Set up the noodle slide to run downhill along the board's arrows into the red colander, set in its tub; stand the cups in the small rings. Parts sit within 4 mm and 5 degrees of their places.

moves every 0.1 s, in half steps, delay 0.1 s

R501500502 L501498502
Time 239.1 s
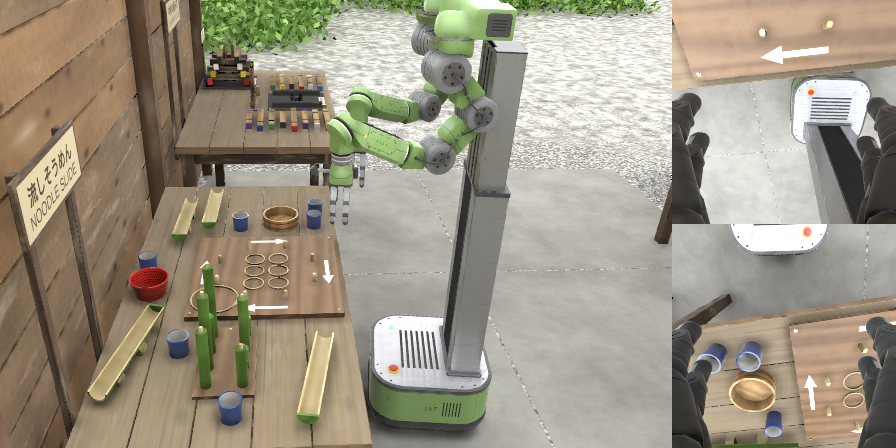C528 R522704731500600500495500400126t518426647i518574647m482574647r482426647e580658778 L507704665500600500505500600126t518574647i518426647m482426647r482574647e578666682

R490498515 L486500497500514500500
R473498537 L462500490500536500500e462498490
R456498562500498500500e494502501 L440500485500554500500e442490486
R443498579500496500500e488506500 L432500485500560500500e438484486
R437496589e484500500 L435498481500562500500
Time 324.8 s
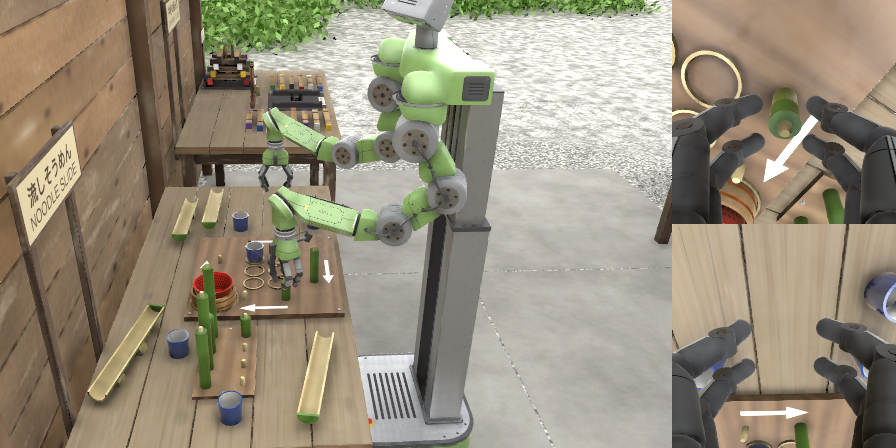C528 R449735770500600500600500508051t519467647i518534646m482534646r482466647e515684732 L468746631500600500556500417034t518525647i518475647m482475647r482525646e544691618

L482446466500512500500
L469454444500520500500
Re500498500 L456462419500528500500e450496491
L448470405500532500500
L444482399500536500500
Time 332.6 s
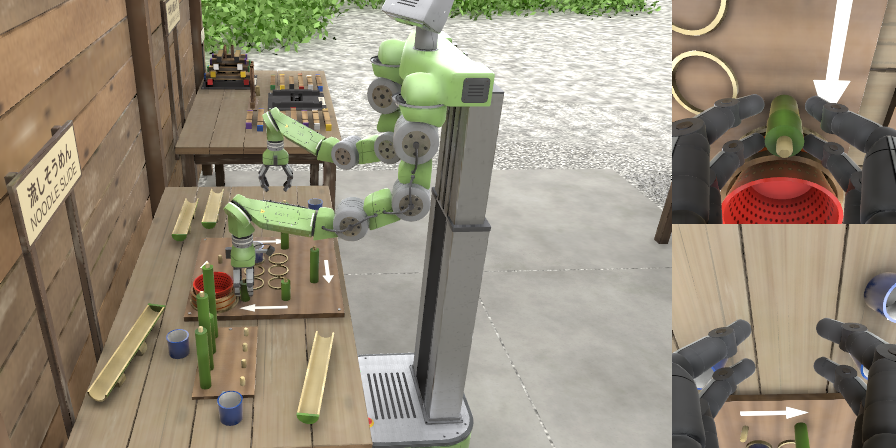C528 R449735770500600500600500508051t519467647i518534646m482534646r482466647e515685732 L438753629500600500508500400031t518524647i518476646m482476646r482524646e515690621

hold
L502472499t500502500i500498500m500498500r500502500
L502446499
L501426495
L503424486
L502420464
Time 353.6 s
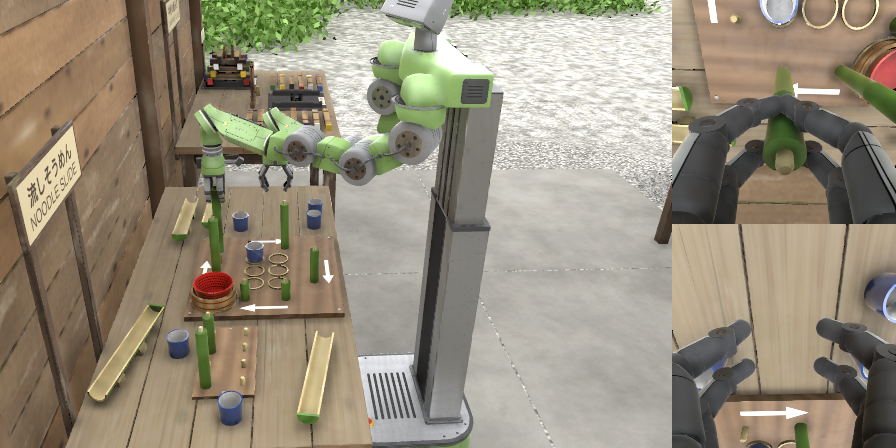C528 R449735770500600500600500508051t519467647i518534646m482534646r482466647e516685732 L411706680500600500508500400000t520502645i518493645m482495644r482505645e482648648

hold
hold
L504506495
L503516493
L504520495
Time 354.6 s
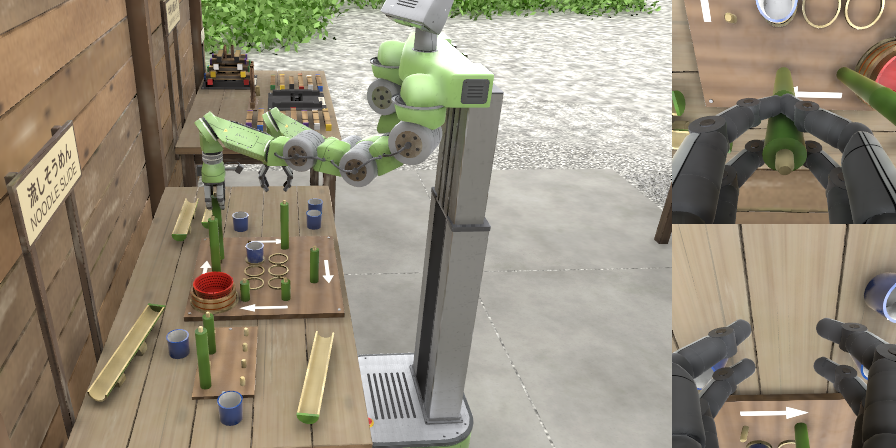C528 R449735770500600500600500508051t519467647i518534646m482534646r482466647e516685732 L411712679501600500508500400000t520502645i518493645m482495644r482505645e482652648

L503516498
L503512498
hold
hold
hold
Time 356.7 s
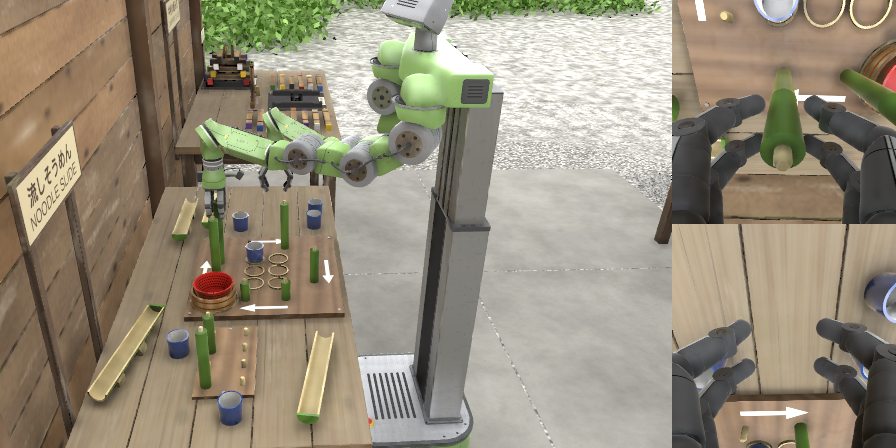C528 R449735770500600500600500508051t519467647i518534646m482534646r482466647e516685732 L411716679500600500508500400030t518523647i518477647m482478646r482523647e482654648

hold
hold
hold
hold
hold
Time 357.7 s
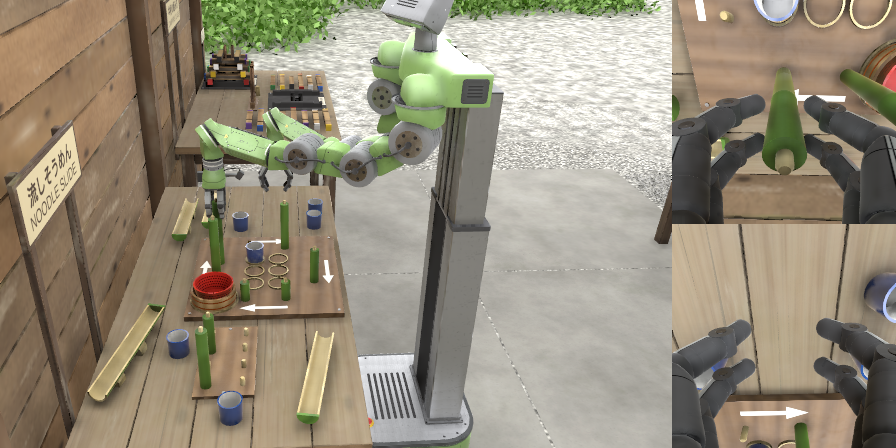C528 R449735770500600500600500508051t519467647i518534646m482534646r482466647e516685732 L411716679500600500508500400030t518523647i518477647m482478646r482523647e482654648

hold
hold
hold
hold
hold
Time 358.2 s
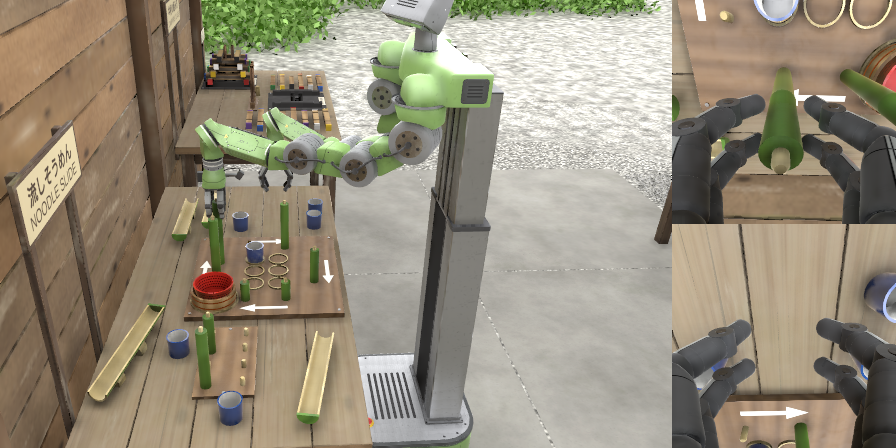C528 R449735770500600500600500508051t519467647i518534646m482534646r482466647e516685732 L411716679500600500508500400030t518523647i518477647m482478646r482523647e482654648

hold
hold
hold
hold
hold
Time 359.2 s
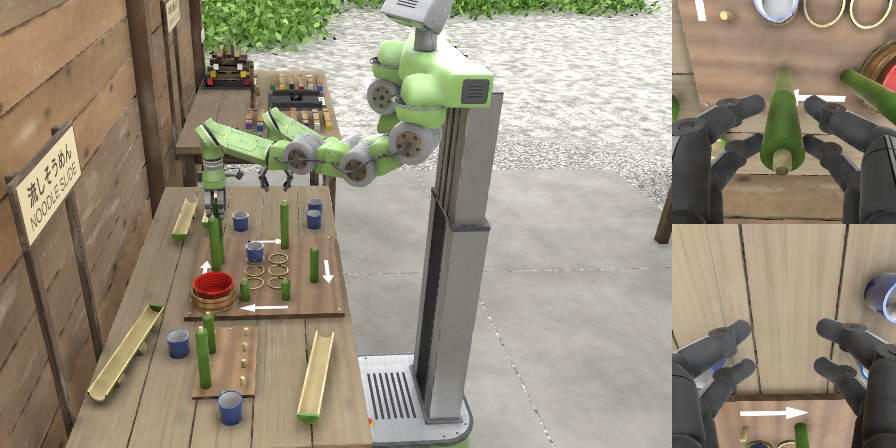C528 R449735770500600500600500508051t519467647i518534646m482534646r482466647e516685732 L411716679500600500508500400030t518523647i518477647m482478646r482523647e482654648

L503470498t500501500i500499500m500498500r500502500
L503442498t500503500i500497500m500497500r500503500
L503424498
L505426492
L506434480
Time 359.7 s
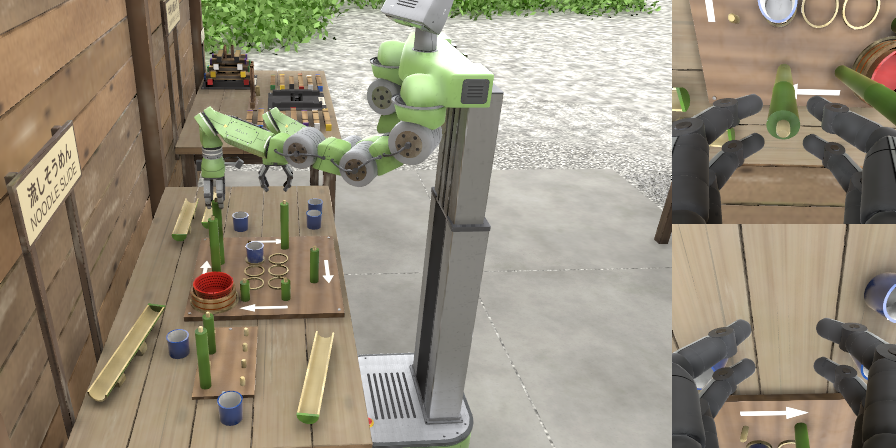C528 R449735770500600500600500508051t519467647i518534646m482534646r482466647e516685732 L411705679500600500508500400035t518526647i518475647m482475647r482525647e482649648

Re497498502 L509450464e501490483
L509468438
L509476415
L512488397
L513498387
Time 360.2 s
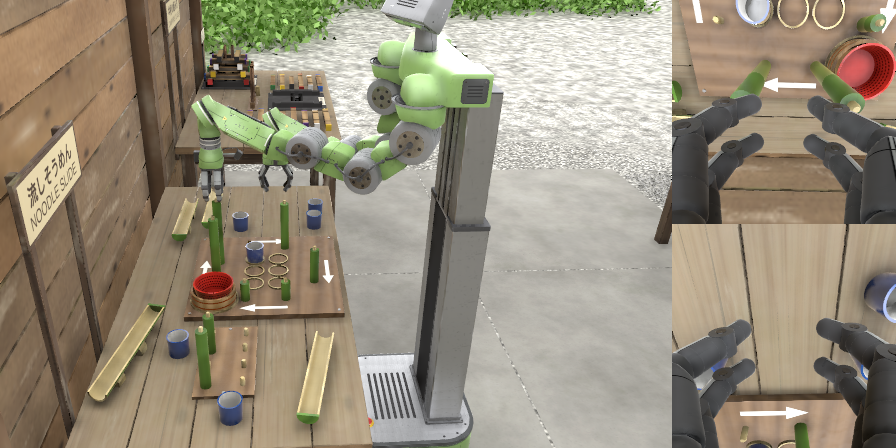C528 R449735770500600500600500508051t519467647i518534646m482534646r482466647e516685732 L412695665500600500508500400036t518526647i518474647m482475647r482526647e484647641

L513506382
L513512382
L514516384
L514518384
L513520387
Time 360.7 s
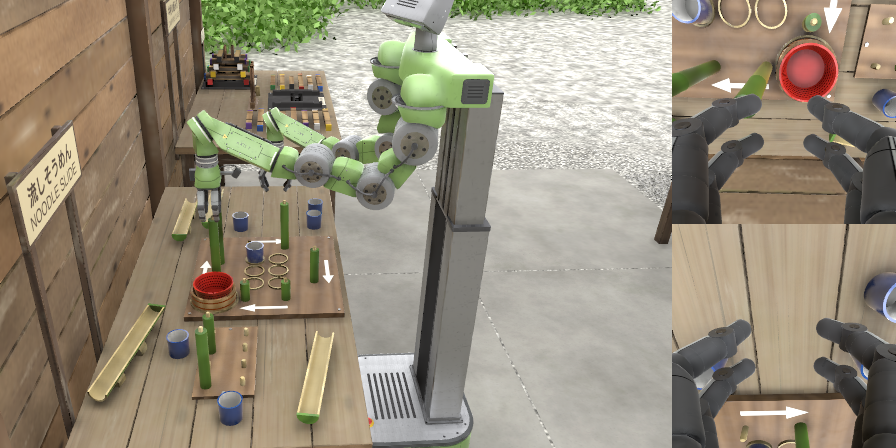C528 R449735770500600500600500508051t519467647i518534646m482534646r482466647e516685732 L415697639500600501508501400036t518526647i518474647m482475647r482526647e489654627

L513524387
L513526387
L515528386
L516528387
L516530387
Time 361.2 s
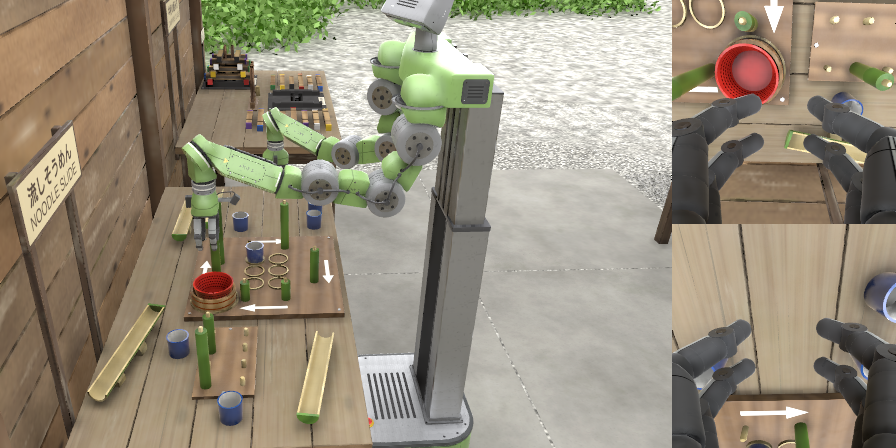C528 R449735770500600500600500508051t519467647i518534646m482534646r482466647e516685732 L418704607500600501508501400036t518526647i518474647m482475647r482526647e493660613

L516534390
L513538394
L513544398
L512546408
L512552427
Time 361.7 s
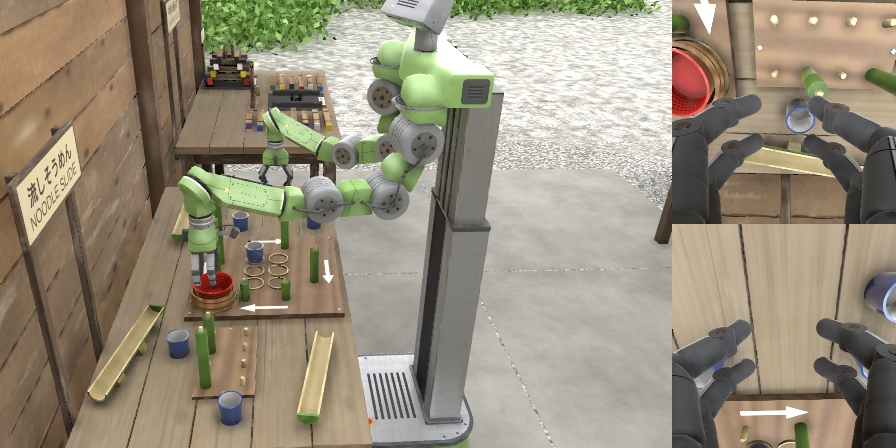C528 R449735770500600500600500508051t519467647i518534646m482534646r482466647e516685732 L422715580501600501508501400036t518526647i518474647m482475647r482526647e494666601

L508554448
L505552474
L504542491
L503524501
L501508502
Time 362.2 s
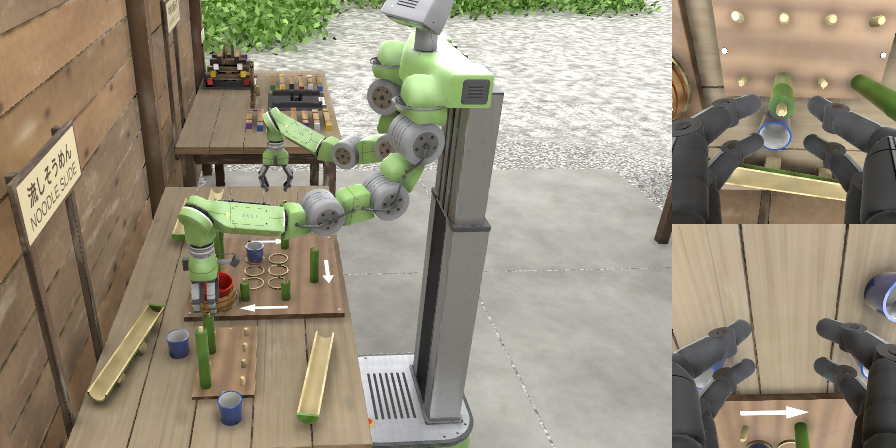C528 R449735770500600500600500508051t519467647i518534646m482534646r482466647e516685732 L423727570501600501508501400036t518526647i518474647m482475647r482526647e495672596

hold
hold
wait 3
L502498503
hold
hold
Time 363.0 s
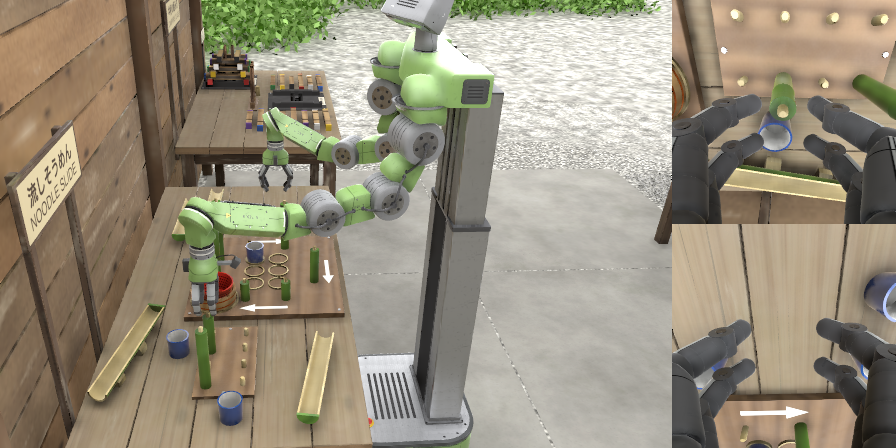C528 R449735770500600500600500508051t519467647i518534646m482534646r482466647e516685732 L423728571500600500508500400036t518526647i518474647m482475647r482526647e495673596

hold
L502518499t500497500i500503500m500503500r500497500
L502542499t500495500i500505500m500505500r500495500
L504564500t500495500i500505500r500495500
L503570501t500495500i500505500m500505500r500495500
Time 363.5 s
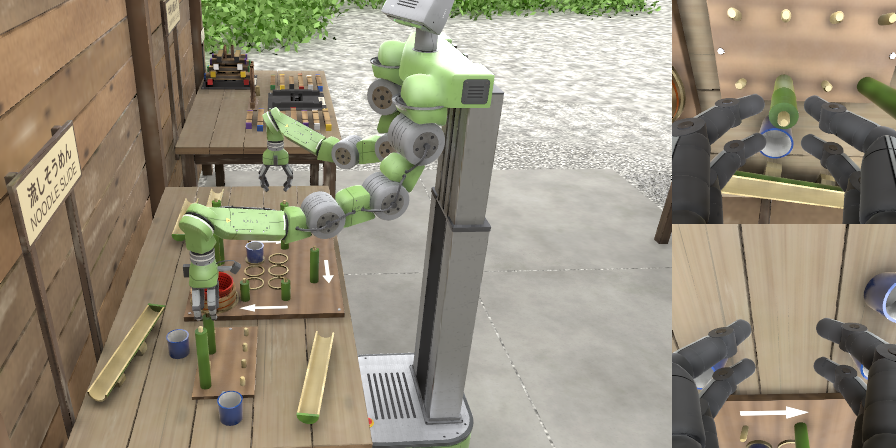C528 R450735770500600500600500508051t519467647i518534646m482534646r482466647e516685732 L423733571501600500508500400029t518522647i518477647m482478647r482523647e495674596

L503562501t500495500i500505500m500505500r500495500
L502542499t500495500i500505500m500505500r500495500
L502518499t500495500i500505500m500505500r500495500
L503504501t500495500i500505500m500505500r500495500
L503498501t500495500i500505500m500505500r500495500
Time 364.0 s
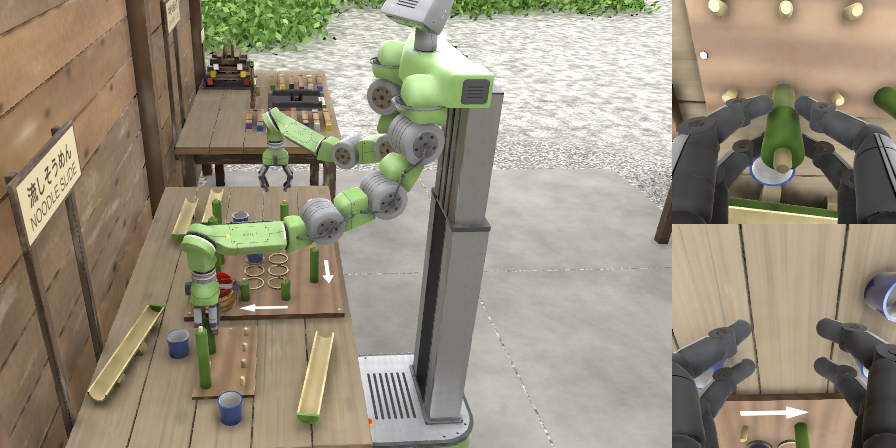C528 R449735770500600500600500508051t519467647i518534646m482534646r482466647e516685732 L423745571501600500508500400014t518515647i518484647m482485647r482515647e495679596

Lt500495500i500505500m500505500r500495500
Lt500495500i500505500m500505500r500495500
Lt500495500i500505500m500505500r500495500
Lt500500499i500506500m500501500r500494500
Lt500494497i500509496m500509496r500491496
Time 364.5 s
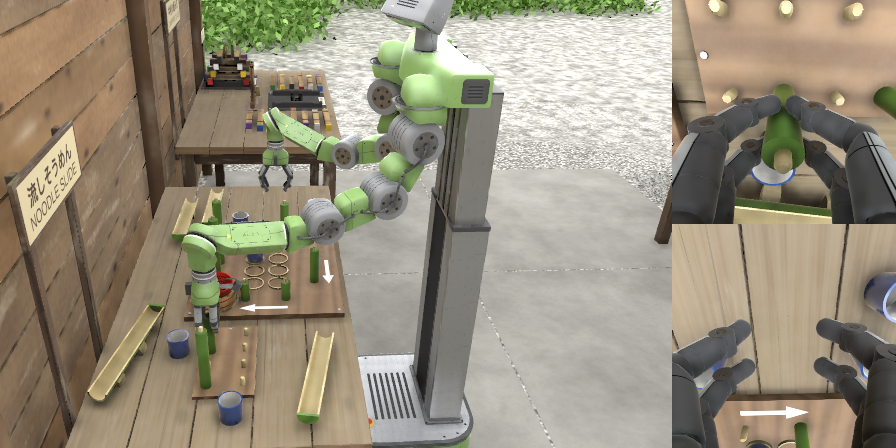C528 R449735770500600500600500508051t519467647i518534646m482534646r482466647e516685732 L423745571500600500508500400002t518508647i518490647m482490647r482510647e496679596

Lt500481490i500526485m500527485r500474485
Lt500471483i500538473m500539473r500462472
L503494501t500471481i500539470m500539471r500461470
L503472501t499473482i500538471r500462471
L503446501m500537472
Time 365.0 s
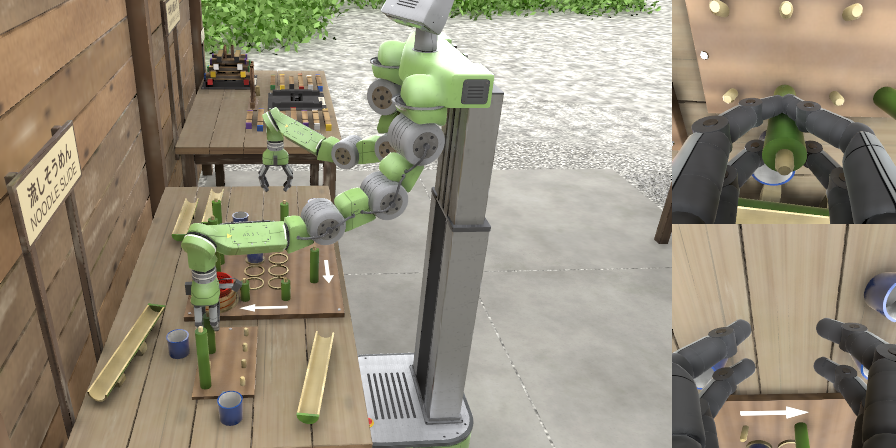C528 R449735770500600500600500508051t519467647i518534646m482534646r482466647e516685732 L423745571501600500508500400000t520503645i518494646m482495645r482505645e496679596

L506434506
L512438516
L522448536
L532456558
L546466580
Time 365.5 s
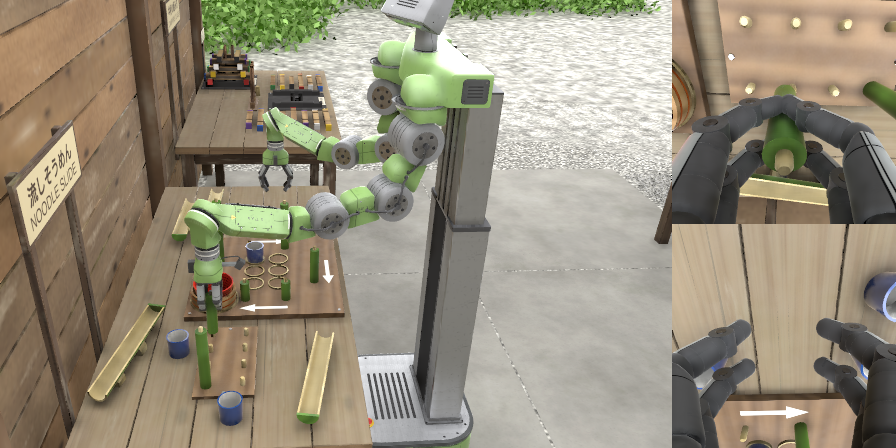C528 R449735770500600500600500508051t519467647i518534646m482534646r482466647e516685732 L425731575500600500508500400000t520503645i518494645m482496645r482505645e498676598

L554472594
L558480600
L558486603
L558490603
L559494602
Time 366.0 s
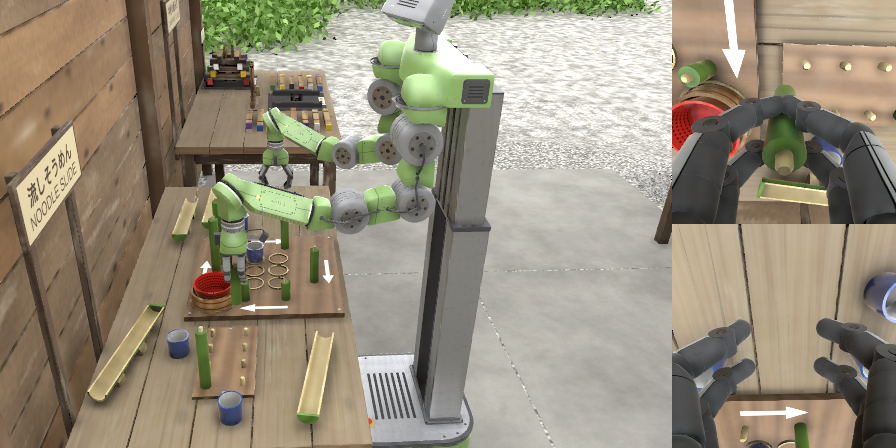C528 R450735770500600500600500508051t519467647i518534646m482534646r482466647e515684732 L439724600499600499508499400000t520503645i518494645m482496645r482505645e512678610

L559494602
L559494602
L559494602
L559496602
L559496602
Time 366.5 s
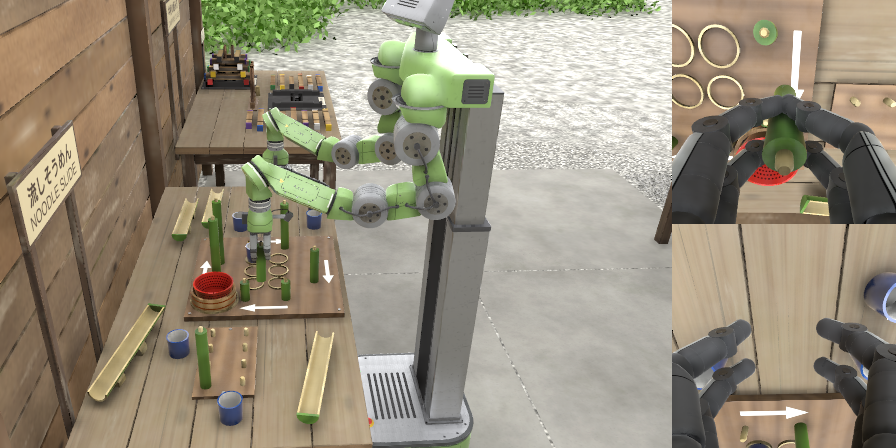C528 R449735770500600500600500508051t519467647i518534646m482534646r482466647e515684732 L453722626500600499508499400000t520503645i518494645m482496645r482505645e527678618

L559496602
L560496604
L562496603
L561498601
L561500601
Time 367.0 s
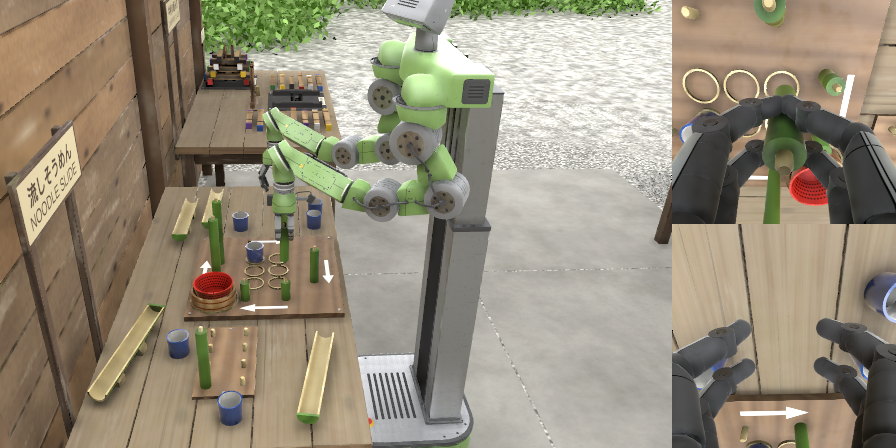C528 R449735770500600500600500508051t519467647i518534646m482534646r482466647e515684732 L466721650500600499508499400000t520503645i518494645m482496645r482505645e536676623

L559502602
L558506600
L556512592
L550520582
L540530562
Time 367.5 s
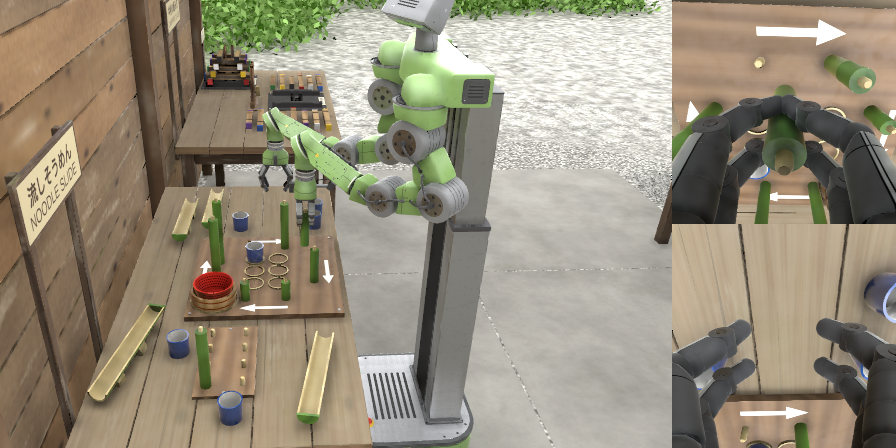C528 R449735770500600500600500508051t519467647i518534646m482534646r482466647e515684732 L482722677500600499508499400000t520503645i518494645m482496645r482505645e539675628

L528538542
L516544523
L507540508
L503526501
hold
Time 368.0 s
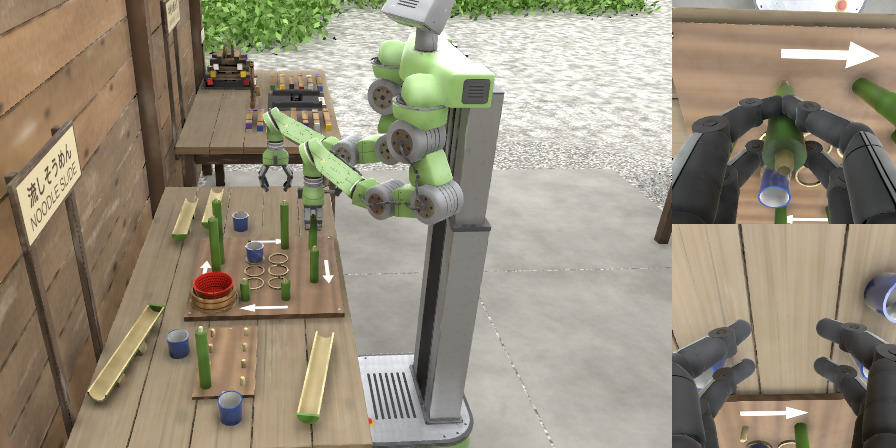C528 R449735770500600500600500508051t519467647i518534646m482534646r482466647e515685732 L486732685501600500508499400000t520503645i518494645m482496645r482505645e539679631

hold
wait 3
L502500496
hold
L502500496
hold
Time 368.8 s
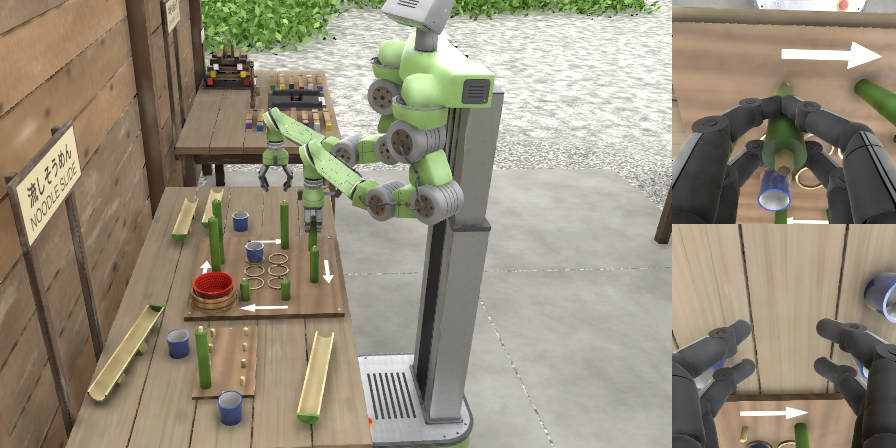C528 R449735770500600500600500508051t519467647i518534646m482534646r482466647e515685732 L486733685500600500508500400000t520503645i518494645m482496645r482505645e539680630

hold
L502508499
L502516499
L502520499
L502518499
Re500498500 L503522501e500518500
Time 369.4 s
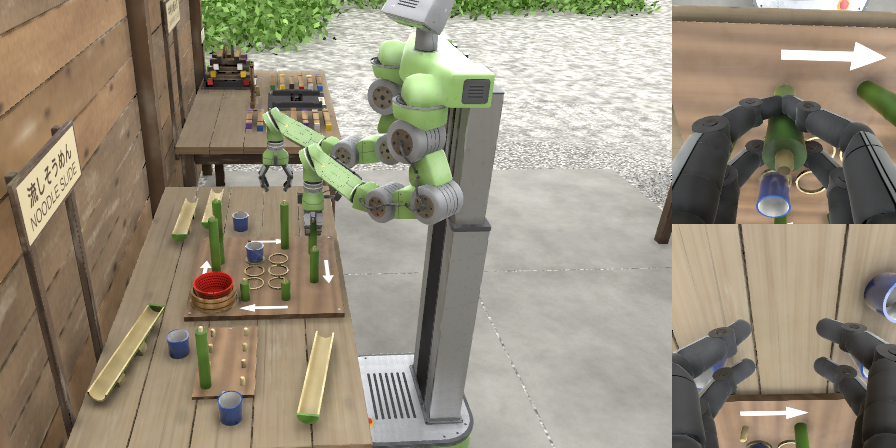C528 R449735770500600500600500508051t519467647i518534646m482534646r482466647e515685732 L486736685500600500508500400000t520503645i518494645m482496645r482505645e539681630

L502524499
L502524499
L502522496
L503518498
L502512499
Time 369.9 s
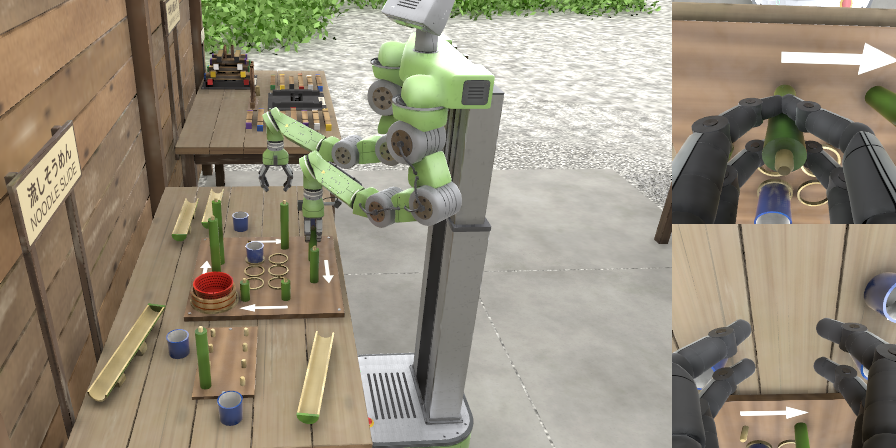C528 R449735770500600500600500508051t519467647i518534646m482534646r482466647e515684732 L486742685500600500508500400000t520503645i518494645m482496645r482505645e539685630

hold
hold
hold
Lt499478485i500534475m500533476r500466476
Lt499493494i500516489m500515490r500485490
Lt499512501i500492500m500491500r500508500
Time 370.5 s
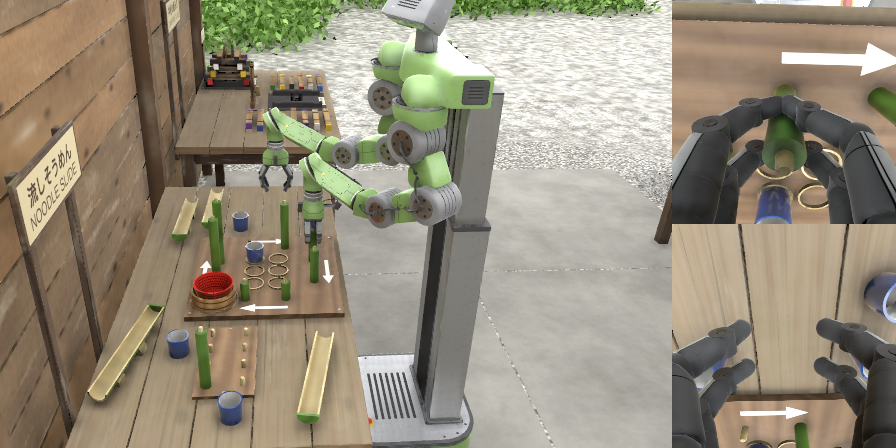C528 R449735770500600500600500508051t519467647i518534646m482534646r482466647e515684732 L486743686500600500508500400000t520503645i518494645m482495645r482505645e540685630

Lt499519502i500483502m500482502r500517502
Lt499518502i500483502r500518502
Lt499514502i500488502m500488502r500517502
Lt499504500r500506500
Lt500499500r500501500
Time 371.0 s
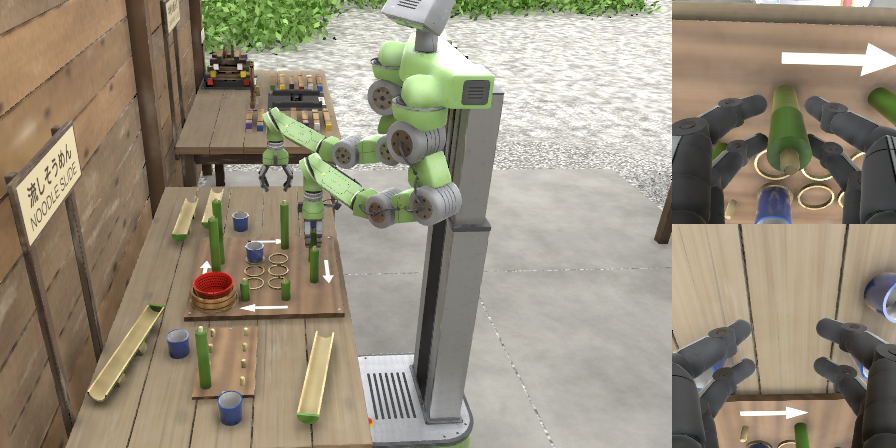C528 R449735770500600500600500508051t519467647i518534646m482534646r482466647e515684732 L486743686500600500508500400029t519524646i518479646m482479647r482523647e540685630

Lt500498500r500498500
Lr500498500
hold
hold
hold
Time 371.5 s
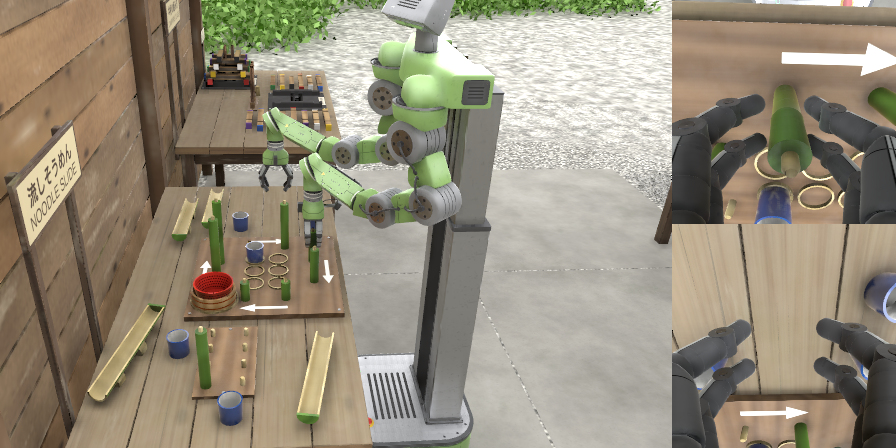C528 R449735770500600500600500508051t519467647i518534646m482534646r482466647e515684732 L486743686500600500508500400030t518523647i518477647m482477647r482523647e540685630

hold
hold
hold
hold
hold
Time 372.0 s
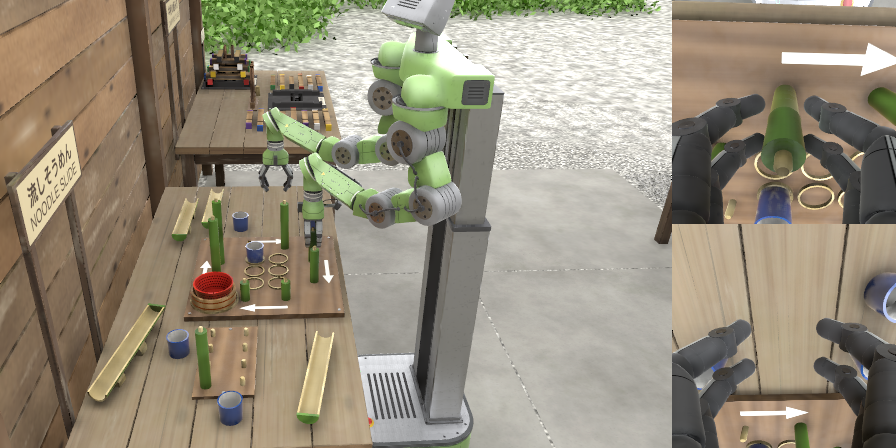C528 R449735770500600500600500508051t519467647i518534646m482534646r482466647e515684732 L486743686500600500508500400030t518523647i518477647m482477647r482523647e540685630

hold
hold
hold
hold
hold
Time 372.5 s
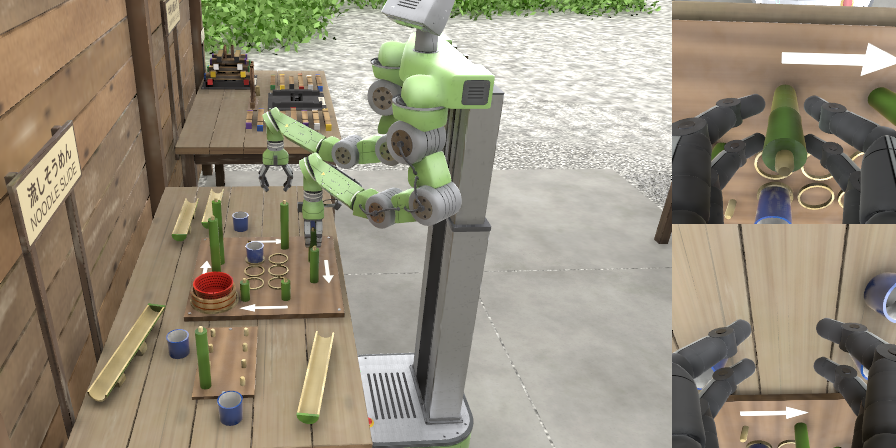C528 R449735770500600500600500508051t519467647i518534646m482534646r482466647e515684732 L486743686500600500508500400030t518523647i518477647m482477647r482523647e540685630

hold
hold
hold
hold
hold
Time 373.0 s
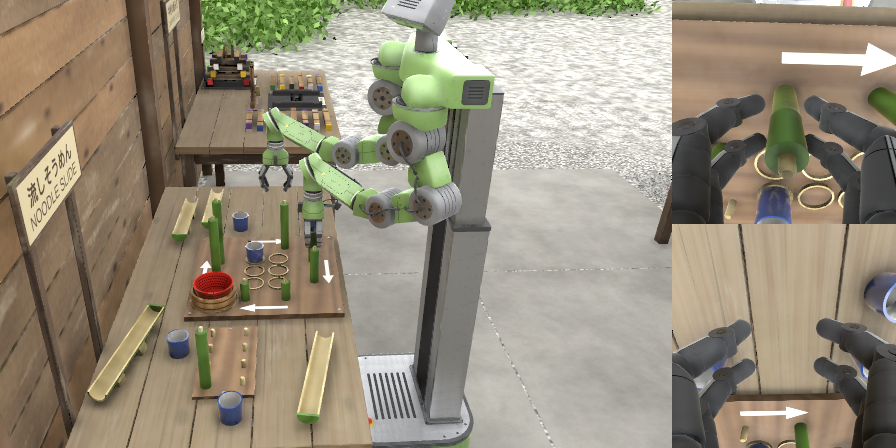C528 R449735770500600500600500508051t519467647i518534646m482534646r482466647e515684732 L486743686500600500508500400030t518523647i518477647m482477647r482523647e540685630

hold
hold
hold
hold
hold
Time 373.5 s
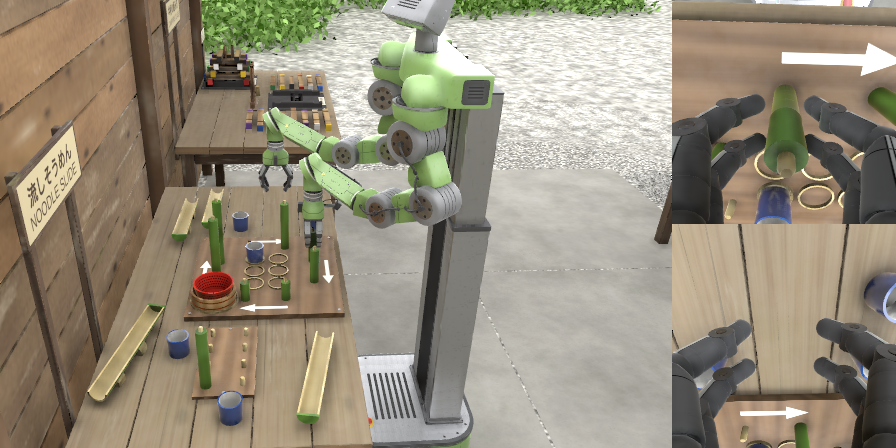C528 R449735770500600500600500508051t519467647i518534646m482534646r482466647e515684732 L486743686500600500508500400030t518523647i518477647m482477647r482523647e540685630

hold
L503472498t500502500i500498500m500497500r500502500
L503442498
L502424499t500502500
Re500498500 L500424493e492480507
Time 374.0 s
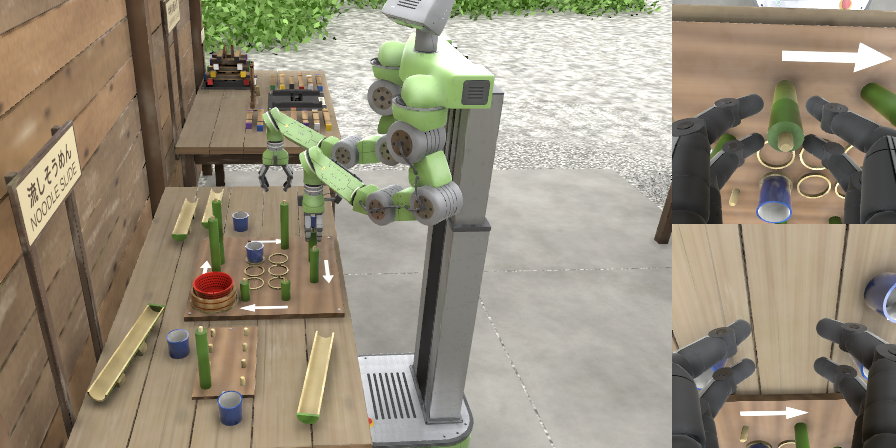C528 R449735770500600500600500508051t519467647i518534646m482534646r482466647e515684732 L486736685500600500508500400033t518525647i518475647m482475647r482525647e540683630

Re500496500 L493430481e492492502
L486442464
L474456441
L465466418
L458474404
